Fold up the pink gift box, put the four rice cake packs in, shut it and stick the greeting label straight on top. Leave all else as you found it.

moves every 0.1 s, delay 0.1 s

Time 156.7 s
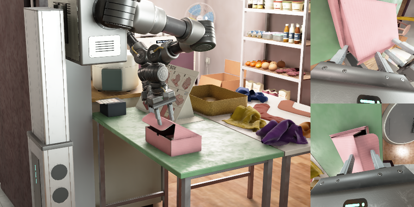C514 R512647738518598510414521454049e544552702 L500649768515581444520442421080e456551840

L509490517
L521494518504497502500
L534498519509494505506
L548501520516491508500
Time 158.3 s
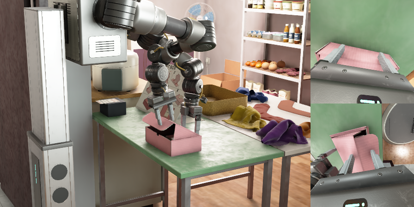C514 R512647738518598510414521454049e544551702 L539669766496600497548499412100e495561782

hold
hold
hold
hold
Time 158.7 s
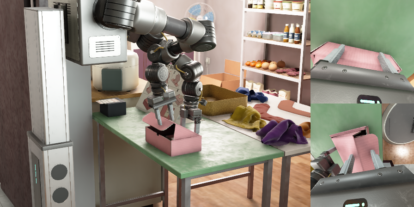C514 R512647738518598510414521454049e544552702 L539671765496600498548500412100e495563780

hold
R503501502501500499503
R505502504501500497505
R507503505502500496500
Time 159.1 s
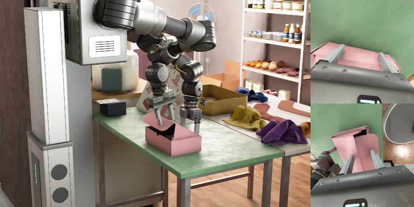C514 R513647739520597511414523454054e544552702 L539671766496600498548500412100e495563780

R508504506503500495495
R509504506504500494500
R508505505504500493490
R507506504504500493500
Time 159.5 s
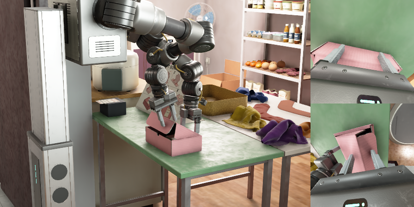C514 R515648741526595514416530455045e543553703 L539670766496600498548500412100e495563780

R506507504504500493500
R504508503503500493500
R502509501503500494500
R500511500503500495500
